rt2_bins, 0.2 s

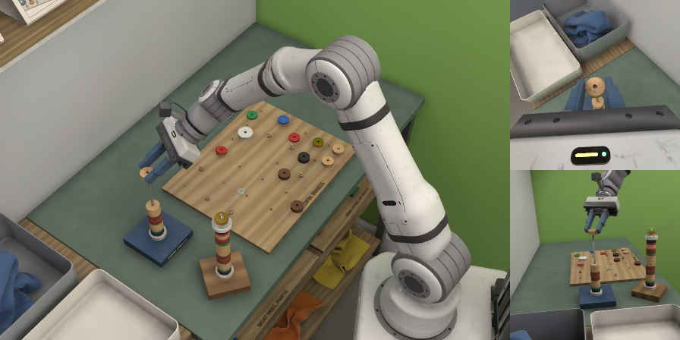R 657 -159 1057, 63 44 -64, 57 -82 1, 31. Base. Camera 242 740 2175, 13 -64 -76, -98 -20 0

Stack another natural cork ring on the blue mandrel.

0 128 128 125 128 128 128 252 128 128 128
